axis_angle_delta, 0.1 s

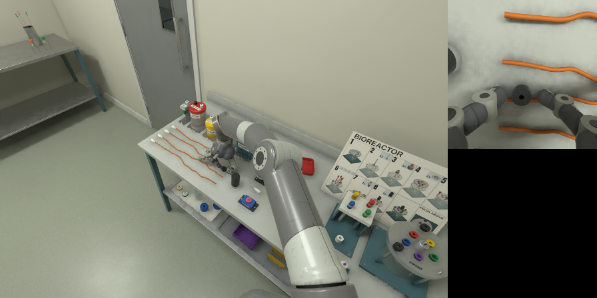R 697 378 24, 0 0 -100, 34 94 -1, 37, tips 0 -32 176, 30 125 157, 0 29 178, -30 125 157. Base. Camera 18 180 878, 67 20 -72, 28 -96 0

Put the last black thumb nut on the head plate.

position: 0.0 0.0 0.0; rotation: 0.52 -0.85 -0.05 0.1; gripper: 3.2; thumb: 0.0 0.4 0.0; index: 0.0 0.0 0.0; middle: 0.0 -0.4 0.0; ring: 0.0 0.0 0.0
base: 0.0 0.0 0.0
